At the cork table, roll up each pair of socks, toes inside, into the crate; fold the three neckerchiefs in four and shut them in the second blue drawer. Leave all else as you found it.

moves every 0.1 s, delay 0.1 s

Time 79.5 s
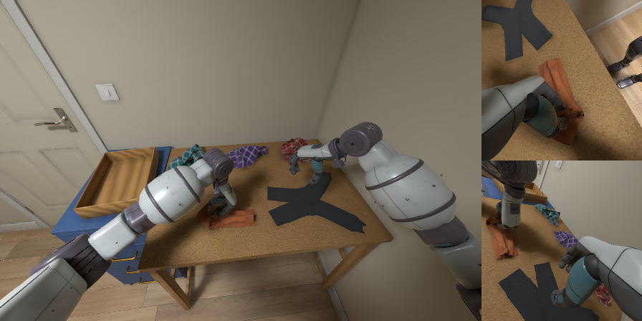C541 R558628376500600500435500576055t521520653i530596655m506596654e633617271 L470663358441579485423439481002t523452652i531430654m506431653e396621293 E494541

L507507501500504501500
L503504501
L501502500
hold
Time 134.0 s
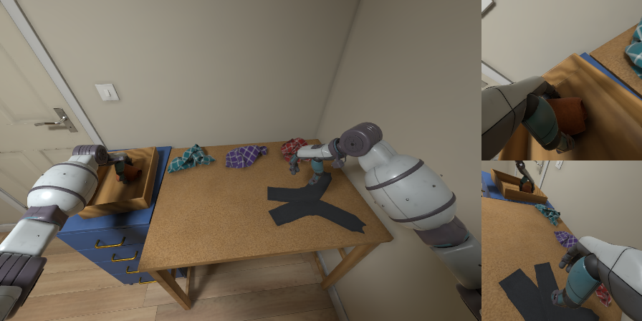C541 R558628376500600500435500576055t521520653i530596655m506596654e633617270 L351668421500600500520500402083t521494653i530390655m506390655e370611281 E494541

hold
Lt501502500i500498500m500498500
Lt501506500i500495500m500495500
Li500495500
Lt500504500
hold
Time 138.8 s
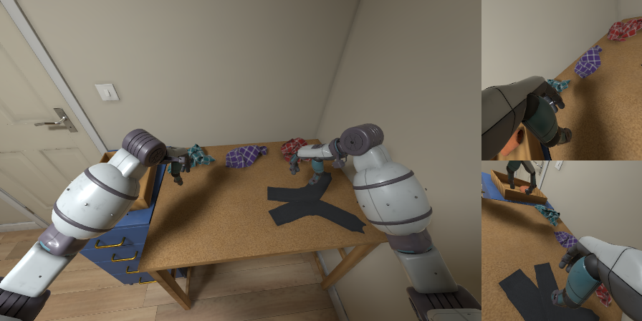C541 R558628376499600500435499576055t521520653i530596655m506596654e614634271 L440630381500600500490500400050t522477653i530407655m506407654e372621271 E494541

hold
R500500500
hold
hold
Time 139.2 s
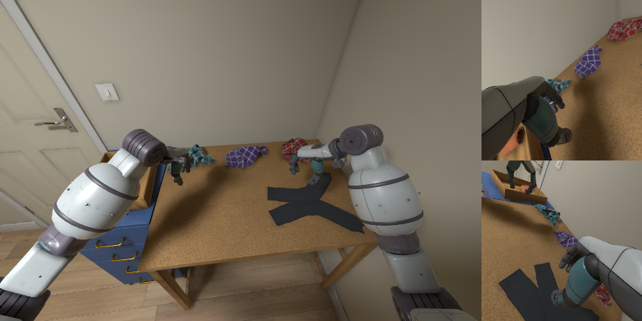C541 R558628376500600500435500576055t521520653i530596655m506596654e607638272 L440631381500600500490500400050t522477653i530407655m506407654e372621271 E494541

hold
R507500506500502500500 L512500501i500501500
R515501513500504500500t500501500i500498500m500498500 L526501503t500497500i500502500e514503514
R524502520500506500500t500504500m500499500 L542502505t500494499i500504499m500501500
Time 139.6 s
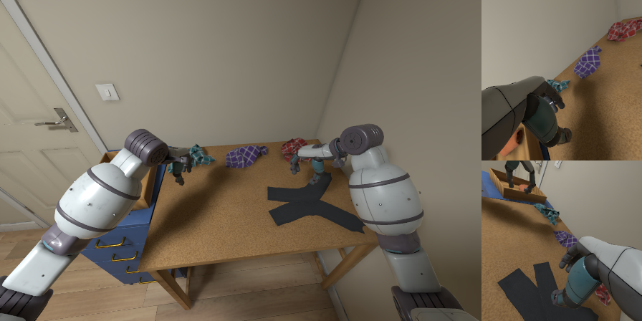C541 R560628378500600500437500577055t521520653i530596655m506596654e608638272 L443631382500600500490500400049t522477653i530407655m506407654e374622272 E494541

R528504524500507500500t500502500i500499500m500499500e501496507 L548502506501499501500t500499500i500502500m500502500
R529504525501507500500t500502500i500499500m500499500 L552503506t500498500i500502500m500501500
R527505524501507500500t500505500i500496500m500497500 L550504505501499500500t500501501i500500501
R527507523501507500500t500501500i500497500 L549506505
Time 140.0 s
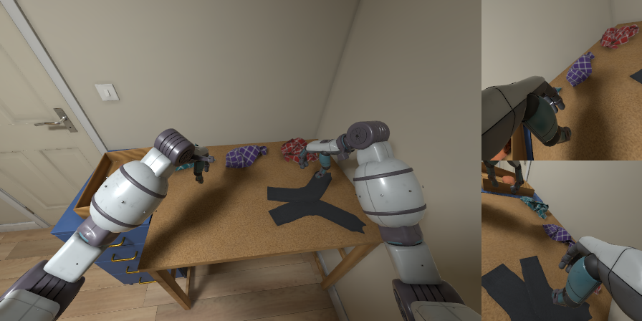C541 R571629387500600500444500583051t521523653i530594655m506594654e608636275 L462632383499600501491501400044t522474653i530410654m506408654e384625280 E494541

R526508523501508500500t500503500m500499500 L548506505t500496499i500503499m500502500
R525509523501508500500t500499500i500499500m500499500 L547508505500499500500t500499500i500501500
R524510523501508500500t500502500i500498500 L546509505i500501500m500501501e532504515
R524511522501508500500t500507499i500495499m500497499 L545509505501499500500m500499500e532503514
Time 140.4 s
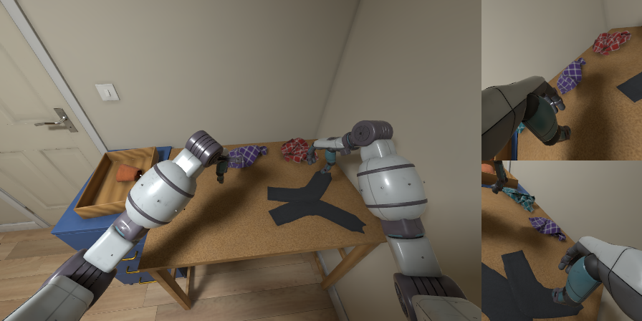C541 R581633396499600500453499589046t521525653i530591655m506592654e609634277 L481634385499600500493500400041t522472653i530411654m506410654e399628287 E494541

R522512522501508500500t500502500i500498500m500497500 L544509505t500496500i500503500m500501500e532504512
R521513521501507499500t500501500i500499500m500499500 L544512504501499499500t500499500i500501500e533505510
R520514521501507499500t500504500i500497500m500498500 L543511505t500498500i500502500m500501500
R520514521501508500500t500500501i500499500m500498500 L542512505501499500500t500495499i500504499m500502500
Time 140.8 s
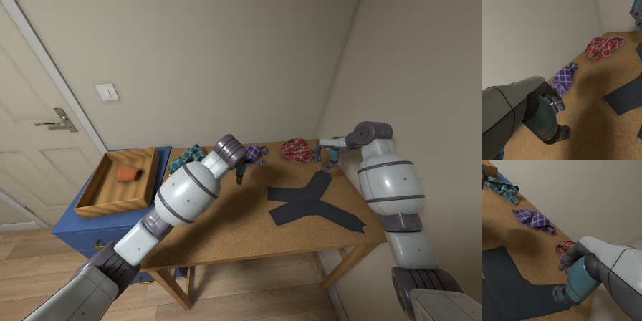C541 R590638405500600501463499593040t521528653i530588654m506590654e609633280 L499639387500600501494501400039t522471653i530413655m506410654e413630293 E494541

R519515520501508500500t500501500i500499500m500499500 L541513505t500499500i500501500m500501500
R518516520t500506499i500496500m500497500 L540515505i500501500m500499500
R517519519501503499500t500501500i500499500 L539517506t500498500i500502500m500501500
R516524519t500502500m500499500 L538523507t500501500i501500500e528501504
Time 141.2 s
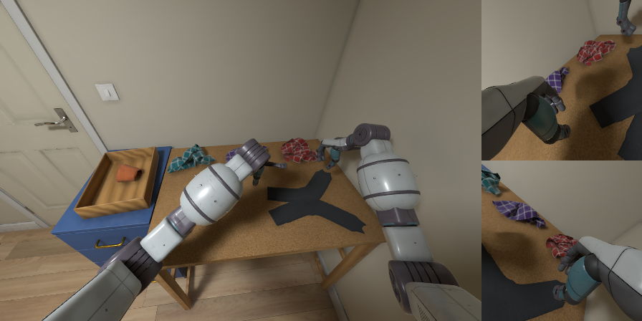C541 R598644414499600501471499596033t521532653i530585654m506587654e608631284 L516644390499600501495501400036t522469653i530415655m506411654e427631296 E494541

R515528519t500504500i500498500m500499500 L537527508t499500500i500501500m500504500e527501503
R514531519t500498500i500501500m500501500 L534531510t500499500i500501500m499500500e527502502
R512533517t500502500i500498500m500499500 L532533510t500494499i500504499m500501500e527502500
R509528513t500497500i500501500m500498500 L526529509t500500501i500500501m500502500e521502499
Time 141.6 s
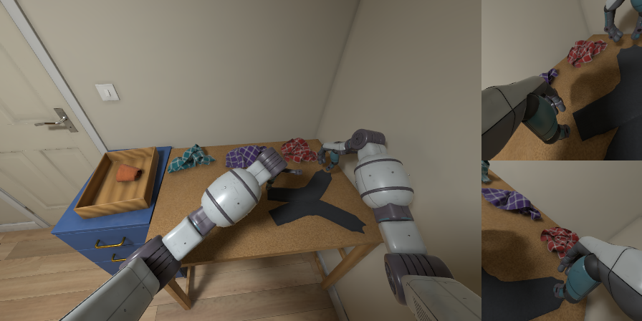C541 R604656421500600501472499596031t521533653i530584654m506586654e606629287 L531656393499600501495501400033t521468653i530416654m506413654e439631297 E494541

R506519509 L518519506t500499500i500501500m500501500e515501499
R503511504 L508511503t500503500i500498500m500502500e507501499
hold
Lt500502500
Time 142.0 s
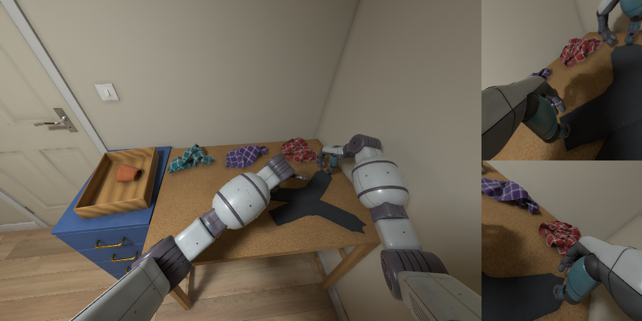C541 R607663425500600501472498596032t521532653i530585654m506584654e605629289 L537663395499600501495501400031t522467653i530417654m506415654e446631297 E494541

R499500500500500500500
R500502500 L500501500
R500507499 L502507498
R499513497 L503513496
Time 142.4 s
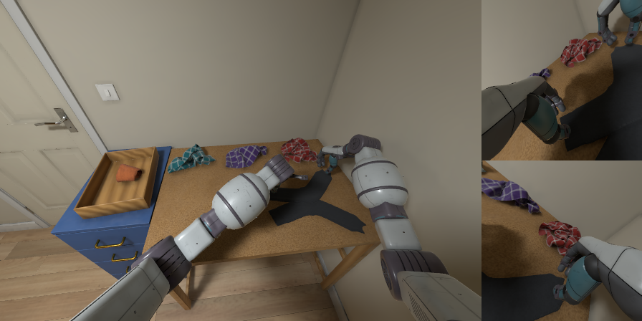C541 R607663425500600502472498596033t521532653i530585654m506584654e605629290 L537663395500600502495502400033t521469653i530416654m506415654e446631297 E494541

R499517496 L503517495500499499500
R499516497 L502515496
R500510498 L501510497
hold
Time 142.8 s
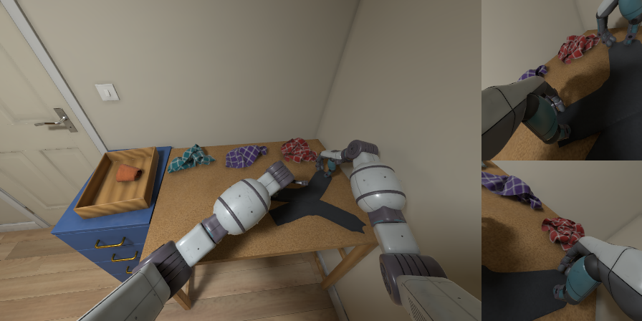C541 R606669423500600502472498596033t521532653i530585654m506584654e604631288 L539669393501600502496502400033t521469653i530416654m506415654e446634295 E494541

L500500500
hold
L500501500
R500501500 L500502500
R500503501 L500503500
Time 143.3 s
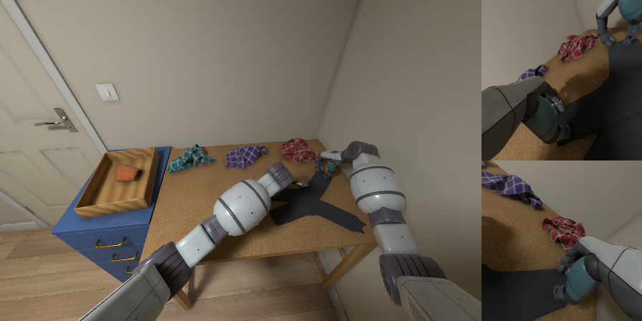C541 R606670423500600502472498596033t521532653i530585654m506584654e604631287 L539670393501600502496502400033t521469653i530416654m506415654e446634294 E494541

R500504501 L500504500
R500504500 L500504500
R500504500t500502500i500499500 L500504500
R500505501t500505500i500497500m500499500
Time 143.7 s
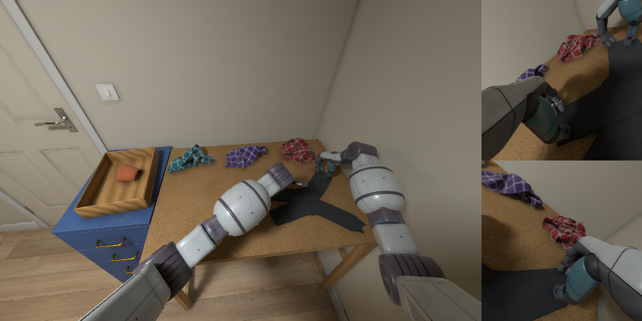C541 R607671424500600502472498596033t521532653i530585654m506584654e604631288 L539670394501600502496502400033t521469653i530416654m506415654e447634294 E494541

R500505501t501506499i500496499m500498500 Li500499500
Rt501506499 Lt501496500i500501500m500501500
Lt501495500i500503500
Rt500502500i500500501
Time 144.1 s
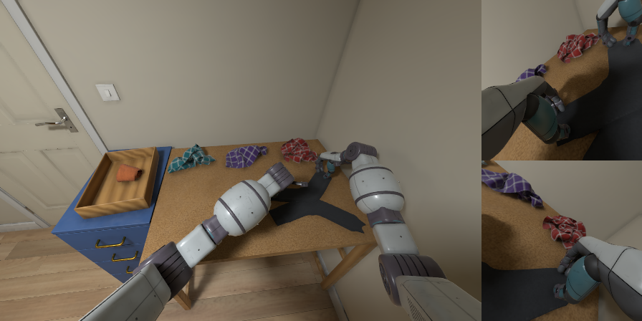C541 R607671424500600501472499596028t521534653i530581654m506583654e604631288 L539670394501600502496502400032t521468653i530416654m506415654e447634295 E494541

R499505502t500501500i500501501 Lt501495499m500502500
Ri500502500 Lt501497499
Rt500501500i500501500
Lt501499500
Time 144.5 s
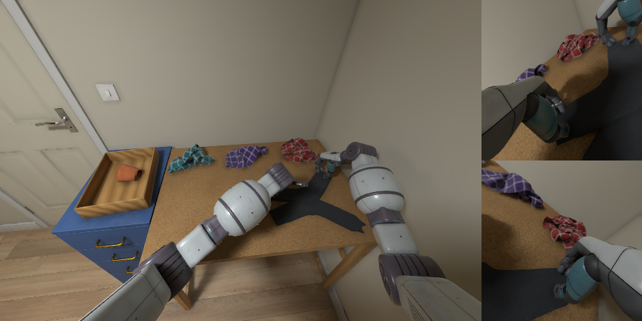C541 R607671424500600501472499596028t521533653i530582654m506582654e604631288 L539670393501600501496501400027t521466653i530419654m506417654e447634295 E494541

Rt501500500 Lt501500500i500499500
R500504501i500501500
Rt501503500i500499500 Lt501497500i500501500
R500504501501500501500t501507499i500496499m500498500 Lt501493499i500503499m500502499
Rt501512498i500493499m500497499 Lt501489498i500506499m500503499
Rt501513497m500497499
Rt502517496i500492498m500495499 Lt502487497i500507499m500503500
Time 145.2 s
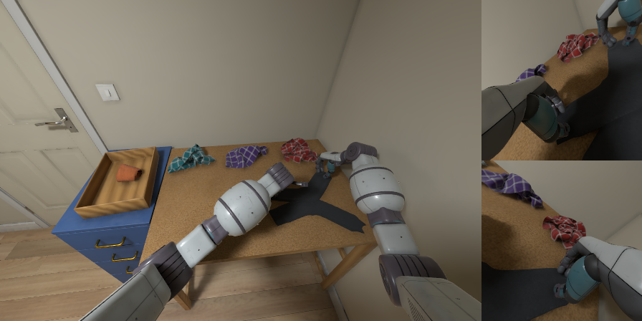C541 R607671423500600502472498596023t521536652i530579653m506581654e604631288 L539670393501600501496501400023t521463652i530421653m506419653e447634295 E494541

Rt502514496i500492498m500495499 Lt502486496i500508498m500505499
Rt501509498 L500503501t501489497
R500504500t500502500i500498500m500497500 L500503500t500496499i500503499
Rt499497502i500500501 L500503499t499502502i500500501m500501501
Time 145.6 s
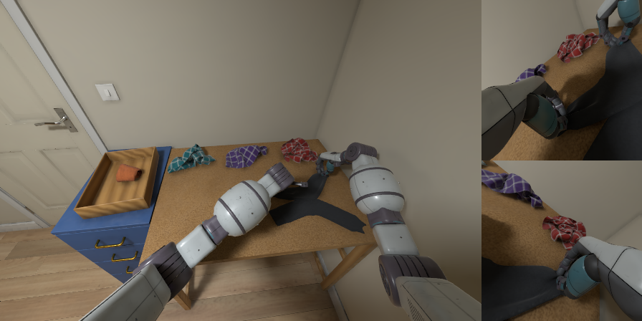C541 R606672423499600502472498596002t523552649i530571652m506576652e604631287 L539671393501600502496502400002t523449649i530429652m506424653e447634294 E494541

Rt499495502i500502501m500500501 Lt499505502i500498501m500500501
Rt499494502m500500501 L500504500t499507502i500498501
R500505499t499494502i500503501 Lt499506502i500498501m500500501
Rt499494502 Lt499506502i500497501
Rt499494502i500503501m500500501 Lt499506502m500499501
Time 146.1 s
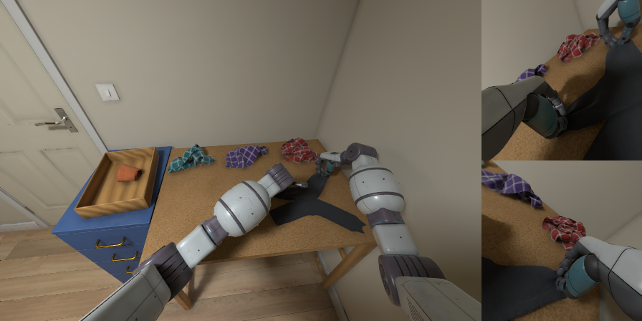C541 R607672424499600503472497596006t522548651i530572653m506575653e604631288 L539671394501600502496502400005t522452650i530428653m506425653e447634294 E494541

R500506500 Lt499505502m500500501
hold
R500505500t500499500i500499500m500499500 Lt500501501i500501500m500501500
Rt500505499i500496499m500497499 L500504500t500495499i500505499m500503499
Rt501510497i500492498m500496499 Lt501491497i500508497m500504498
Rm500496499 Li500507498m500504499
Rt502514495i499491497m500494498 Lt502487495i499509497m500505498
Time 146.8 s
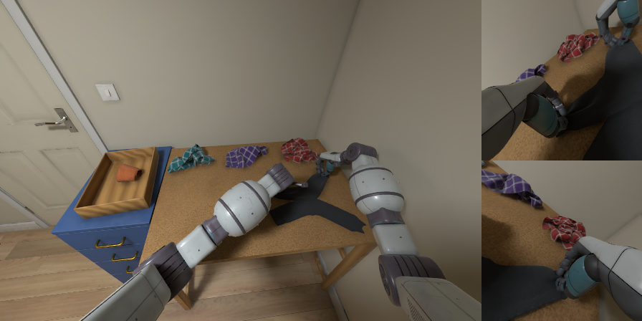C541 R607672424499600502472497596002t522549651i530570653m506573653e604631288 L539671394501600502496502400001t522450650i530430653m506427653e447634294 E494541

R500504500t502515494i499490496m500494498 Lt502485495i499510497m500505499
Ri499489496 Lt502485494i499511496
Rt502515494m500497499 Lt502484494
R500505500t502515494 L499504501t502484494i500513496m500503499
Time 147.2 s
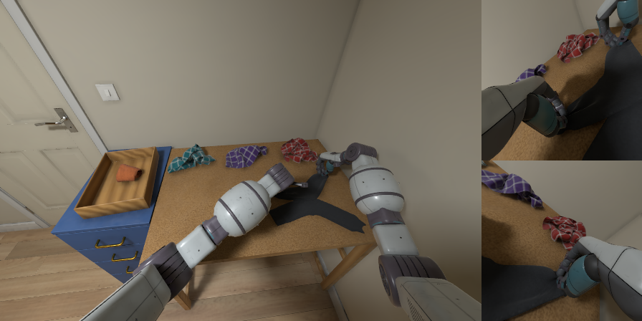C541 R606672424499600502472497596000t522552650i529570653m506568651e604631288 L539671394501600502496502400000t522448650i529430653m506432652e447634294 E494541

Rt502516494i500488496m500497500
L499505501
L500505500t502483493i499513495m501503499
Rt503517494i500487496m500497499 Lt502482493i499513495
hold
Ri499487495m501496498 Li500514495
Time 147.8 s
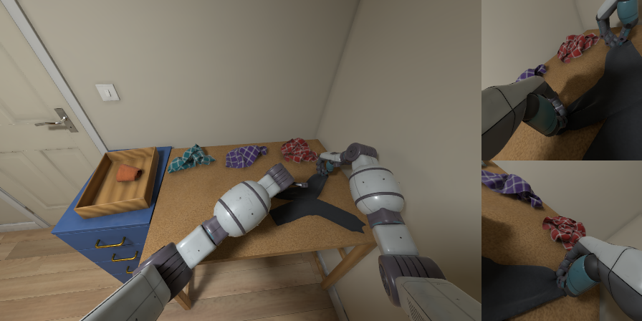C541 R606672424499600503472497596000t521552651i530569653m506567652e604631288 L539671394501600502496503400000t522448651i529431653m506434652e447634294 E494541

R500506500t503518493i499486495 Lm500503499
hold
Lt502482493
Rm500495498 Lm500503499
Li499515494
Ri499486494 L500505501
